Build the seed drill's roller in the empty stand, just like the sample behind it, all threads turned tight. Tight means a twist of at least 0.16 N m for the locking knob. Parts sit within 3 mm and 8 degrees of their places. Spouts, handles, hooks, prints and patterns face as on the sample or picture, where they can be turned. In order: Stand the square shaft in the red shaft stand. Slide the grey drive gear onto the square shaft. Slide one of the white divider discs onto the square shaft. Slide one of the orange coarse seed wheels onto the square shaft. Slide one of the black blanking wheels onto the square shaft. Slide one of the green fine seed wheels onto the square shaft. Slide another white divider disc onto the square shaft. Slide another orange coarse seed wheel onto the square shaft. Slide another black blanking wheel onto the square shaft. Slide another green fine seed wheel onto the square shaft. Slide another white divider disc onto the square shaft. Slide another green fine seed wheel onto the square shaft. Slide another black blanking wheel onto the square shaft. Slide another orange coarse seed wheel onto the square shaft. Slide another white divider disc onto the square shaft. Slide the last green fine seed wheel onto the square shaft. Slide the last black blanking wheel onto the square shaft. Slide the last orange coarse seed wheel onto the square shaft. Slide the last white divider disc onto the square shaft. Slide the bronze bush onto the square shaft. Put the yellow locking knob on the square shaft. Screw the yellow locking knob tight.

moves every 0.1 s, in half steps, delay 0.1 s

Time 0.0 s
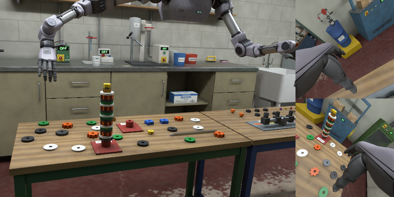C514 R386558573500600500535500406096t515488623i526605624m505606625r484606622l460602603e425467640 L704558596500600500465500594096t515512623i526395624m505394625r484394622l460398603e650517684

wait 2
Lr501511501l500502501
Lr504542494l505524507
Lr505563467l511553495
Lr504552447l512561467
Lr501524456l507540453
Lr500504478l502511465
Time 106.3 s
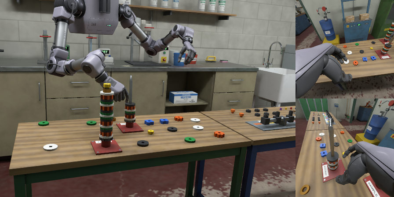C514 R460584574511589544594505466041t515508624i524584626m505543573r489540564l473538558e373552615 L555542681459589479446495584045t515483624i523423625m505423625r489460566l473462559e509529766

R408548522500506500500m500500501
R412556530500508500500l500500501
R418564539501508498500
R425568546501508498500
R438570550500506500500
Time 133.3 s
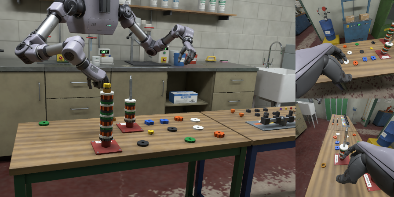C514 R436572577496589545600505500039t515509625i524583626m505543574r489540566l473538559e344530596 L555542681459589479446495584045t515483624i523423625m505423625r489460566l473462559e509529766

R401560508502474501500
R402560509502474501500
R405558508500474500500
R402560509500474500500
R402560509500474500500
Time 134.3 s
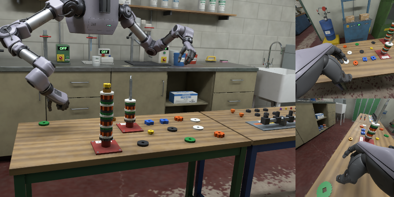C514 R386603582478589539591505540039t515509625i524583626m505543574r489540566l473538559e327516598 L555542681459589479446495584045t515483624i523423625m505423625r489460566l473462559e509529766

R420562508502488501500
R439552505500492500500
R462540503
R480528501499498502500
R493514500
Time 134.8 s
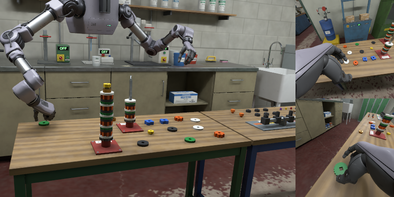C514 R371616583476589538589504546039t515509625i524583626m505543574r489540566l473538559e328523604 L555542681459589479446495584045t515483624i523423625m505423625r489460566l473462559e509529766

hold
hold
R503514499t500503500i500499500
R504524498t500506500i499496500
R506524499
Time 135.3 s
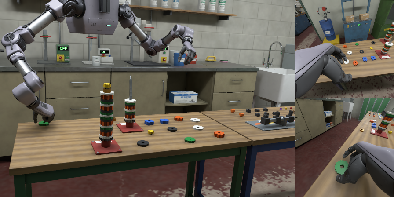C514 R371619583475589538589505546036t515511625i524582626m505543574r489540566l473538559e331526605 L555542681459589479446495584045t515483624i523423625m505423625r489460566l473462559e509529766

R501512498i499495500
Ri500495500
R499506502t499502500
Rt499503500
Rt499504500i499495500
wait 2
Rt499505500i500494500
R499504502
R499498502
R502486501t499500499i500498499
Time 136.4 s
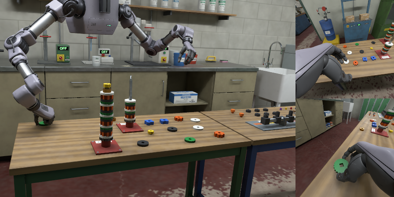C514 R372620583475589538589505546031t516515625i523578626m505543574r489540566l473538559e331527605 L555542681459589479446495584045t515483624i523423625m505423625r489460566l473462559e509529766

R512472501t500505499i500495499m500500499l500500499
R525458495500502500500t501508499i499492498m500500497r500500497l500500497
R549448492500506500500
R568440488500508500500m500500497r500500497
R584438487501512498500m500500497r500500497l500500498
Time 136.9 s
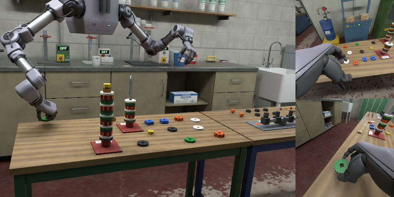C514 R377612582476589538589505544029t515515624i523576625m505543572r489540564l473538557e329522602 L555542681459589479446495584045t515483624i523423625m505423625r489460566l473462559e509529766

R589438485501516498500m500500497l500500498
R591438487500518500500t502508499m500500497r500500497l500500498
R593440488500520500500m500500497r500501497l500501498
R595440487501522498500
R594442486501522498500m500500497r500501498l500501498
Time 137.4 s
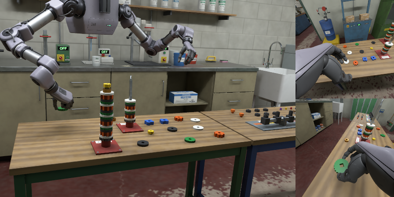C514 R402594578482589542595505530029t515515624i523576625m505543567r488541559l473538554e332520596 L555542681459589479446495584045t515483624i523423625m505423625r489460566l473462559e509529766

R592442485500524500500
R594442486500524500500
R594442489500524500500
R594444489501524498500
R595444487499526497500
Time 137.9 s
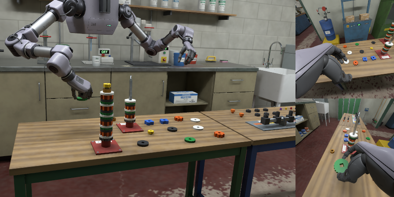C514 R424581575490589544599506512029t516515624i523576625m505543565r488542557l473539552e339526595 L555542681459589479446495584045t515483624i523423625m505423625r489460566l473462559e509529766

R594444489500524500500
R596442490500524500500
R596442490500522500500
R595444492498520499500
R595442494498518499500
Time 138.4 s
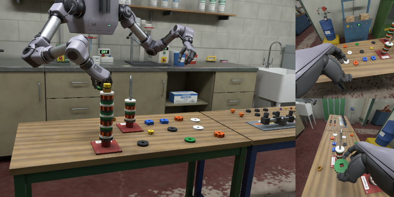C514 R451565572500589546599505489029t516515624i523576625m505543565r488542557l473539552e365541598 L555542681459589479446495584045t515483624i523423625m505423625r489460566l473462559e509529766

R594442496500516500500
R589444497500512500500
R580448503500510500500
R565456508
R543470512
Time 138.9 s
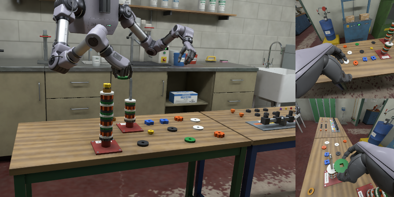C514 R474551572506589545597505477029t516515624i523576625m505543565r488542557l473539552e395545602 L555542681459589479446495584045t515483624i523423625m505423625r489460566l473462559e509529766

R522480510
R509490508
hold
hold
hold
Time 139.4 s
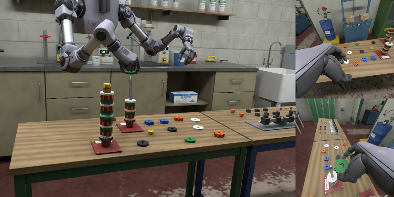C514 R478547574506589545597505477029t516515624i523576625m505543565r488542557l473539552e400545603 L555542681459589479446495584045t515483624i523423625m505423625r489460566l473462559e509529766

R500502507500502500500
R501502520
R503502536
R503502546500502500500
R502510540
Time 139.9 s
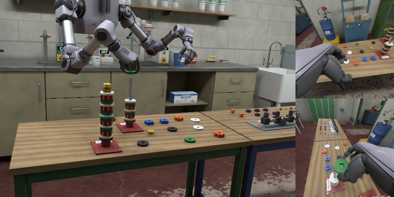C514 R479547580507589545597505476029t516515624i523576625m505543565r488542557l473539552e402548609 L555542681459589479446495584045t515483624i523423625m505423625r489460566l473462559e509529766

R501518527
R501524510
R501530503
R500534500
R499538502
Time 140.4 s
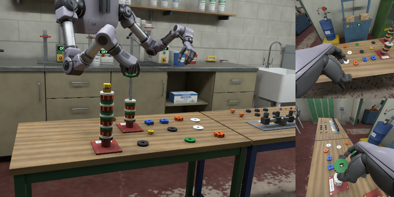C514 R479554583507589545597505475029t516515624i523576625m505543565r488542557l473539552e401550615 L555542681459589479446495584045t515483624i523423625m505423625r489460566l473462559e509529766

R502546501
R502556501
R502576501
R502588501
R501586503
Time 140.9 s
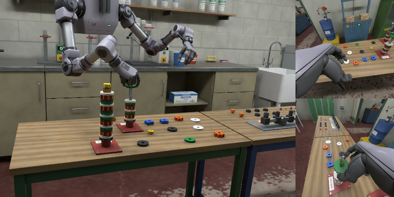C514 R479571583507589545597505476029t516515624i523576625m505543565r488542557l473539552e398553620 L555542681459589479446495584045t515483624i523423625m505423625r489460566l473462559e509529766

R502570501
R500552500
R500532500
R500514500
hold
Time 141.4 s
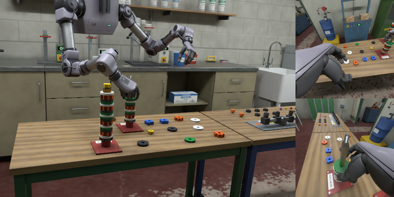C514 R479582584507589545597505476029t516515624i523576625m505543565r488542557l473539552e397554623 L555542681459589479446495584045t515483624i523423625m505423625r489460566l473462559e509529766

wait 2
Lt500501500i500498501
Lt500507501i501491502m500509497
Lt500517501i501484502m500525480
Lt500524499i502477499m500532460
Lt501522498i502482498m500521460
Li501488498m500508471
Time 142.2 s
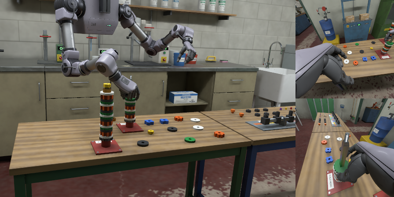C514 R479582584507589545597505475029t516515624i523576625m505543565r488542557l473539552e397554623 L555542681459589479446495584059t515502625i525403626m505453596r489460566l473462559e509529766

hold
Lm500501494
hold
R500500500t501504500i500496500 L501504503t500497501i500503501
R500498500t500499500i500499500 L499510509t499494501i499507500
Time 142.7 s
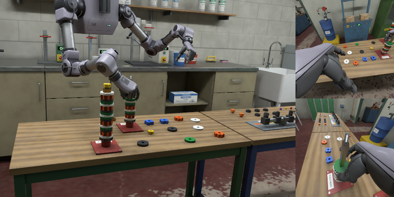C514 R479582584507589545597505475030t516515624i523576625m505543565r488542557l473539552e397554623 L555542681459589479446495584069t515512623i526397625m505457575r489460566l473462559e509529766

R499494497i500501500 L500522522t499491501i499510500
R497488491t500499500 L499536533500498500500t500489500i499510499
R494478477i500501500 L499552548500494500500t500489500i499509500
R488464461t500499500i500501500 L499568559500490500500t500489500i499505500
R477446451500502500500t500495500i501505500m500500503r500499503l500499502 L499576569500486500500t500494500i500506500
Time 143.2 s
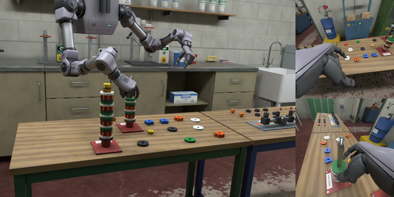C514 R478578579507589545597505475032t516514624i523578626m505543565r488542557l473539552e396553618 L555553690460589478443495582046t515496624i524412626m505457575r489460566l473462559e505523780

R465432448500504500500t499495500i500506500m500500506r500499505l500499505 L500578572500482500500t500498500i500501500
R453420449500508500500m500500506r500499506 L499580574500480500500t500491500i499510500m500500498r500500499l500500499
R443416452500510500500m500500506r500499505l500500504 L499582574500478500500t500499500i500501500m500500499r500500501l500500501
R438416456500512500500r500500504l500500503 L498580571498480499500t500496500i500505500r500500501l500501500
R437416458500510500500m500500503 L500580572501482498500t500502500i500497500m500500501r500500501l500500501
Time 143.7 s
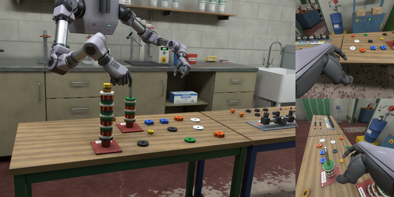C514 R466558567510589543595505469040t515509624i524584626m505543573r489540565l473538558e380545600 L555573709464589471430495571037t515490624i524418626m505457573r489460566l473463560e499508796

R443424459503508499500r500500501 L500572565501486498500
R455436463503506499500 L499560555500492500500
R467450470 L500548543500496500500t500501500
R480466479 L501530527
R489482488 L500516514
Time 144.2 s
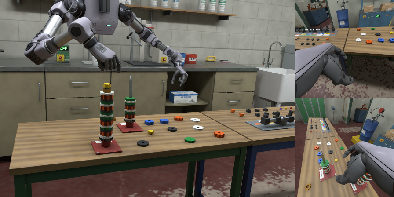C514 R456544559512589544593505464040t515509624i524584626m505543574r489540566l473538559e364532587 L555587721467589469425495566039t515491624i524417626m505457574r489460566l473462560e496507799

L501506506
hold
hold
R500500500
B500501498
B500502492
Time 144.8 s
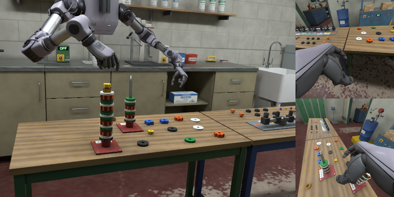C514 R455542558512589544593505464040t515509624i524584626m505543574r489540566l473538559e362529585 L555588722467589469425495566040t515491624i524416626m505457574r489460566l473462560e495508799

B500505484
B500508475
B500512466
B500514457
B500517450
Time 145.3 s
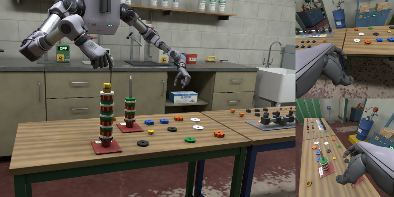C514 R444542558517589543589505455040t515509624i524584626m505543574r489540566l473538559e354529594 L560588711464589472432495573040t515491624i524416626m505457574r489460566l473462560e508508794

B501519443
B501521436
B501523429
B501524424
B501525422
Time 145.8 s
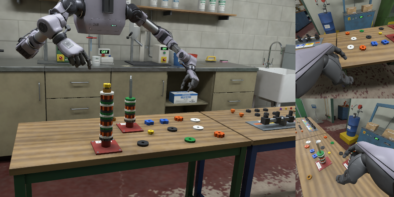C514 R422542561525589538578505438040t515509624i524584626m505543574r489540566l473538559e343529612 L566588688459589480448495585040t515491624i524416626m505457574r489460566l473462560e530509781

B502527416
B502528416
B502528414
B501529411
B501529412
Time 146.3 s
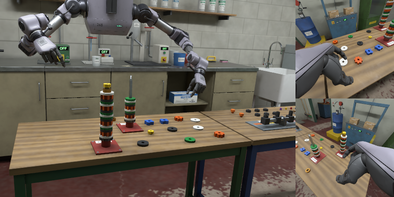C514 R389542575536589528554505416040t515509624i524584626m505543574r489540566l473538559e330529653 L567588647455589495479495598040t515491624i524416626m505457574r489460566l473462560e565509745

B502528415
B502528414
B502527418
B501525423
B501524427
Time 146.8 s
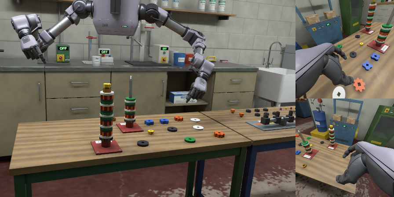C514 R365542597543589516527505404040t515509624i524584626m505543574r489540566l473538559e331529688 L556588614455589508509495599040t515491624i524416626m505457574r489460566l473462560e582509707

B501522433
B501520439
B501517445
B500515453
B500512462
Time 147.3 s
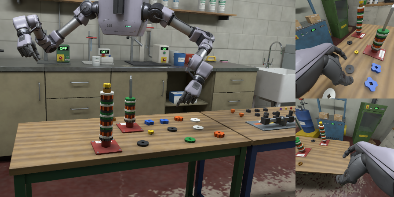C514 R352542615545589507506505400040t515509624i524584626m505543574r489540566l473538559e338529712 L542588592458589518529495595040t515491624i524416626m505457574r489460566l473462560e588509678

B500510470
B500507479
B500504488
hold
hold
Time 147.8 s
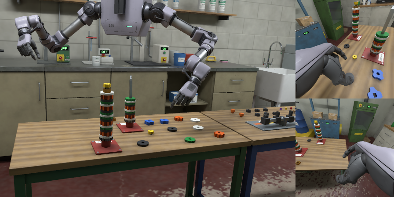C514 R349542622545589504499505400040t515509624i524584626m505543574r489540566l473538559e342529719 L537588586459589520536495593040t515491624i524416626m505457574r489460566l473462560e588508668

hold
hold
L500508500
L500520500
L500538500500498500500
L501554498500496500500
